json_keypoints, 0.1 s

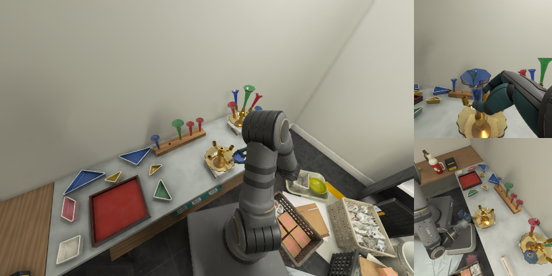R 355 -35 215, 19 78 -60, 92 8 39, 6, tips 13 26 104, 13 51 105, 6 38 53. Camera 37 181 769, 63 -16 -76, -21 -98 3
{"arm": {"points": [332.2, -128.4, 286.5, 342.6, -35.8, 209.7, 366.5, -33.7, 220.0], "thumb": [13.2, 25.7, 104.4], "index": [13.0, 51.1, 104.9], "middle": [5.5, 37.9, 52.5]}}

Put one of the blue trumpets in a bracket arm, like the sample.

{"arm": {"points": [336.8, -126.6, 274.6, 349.9, -33.7, 199.1, 368.2, -32.1, 207.0], "thumb": [13.2, 32.7, 102.4], "index": [14.0, 44.1, 102.9]}}
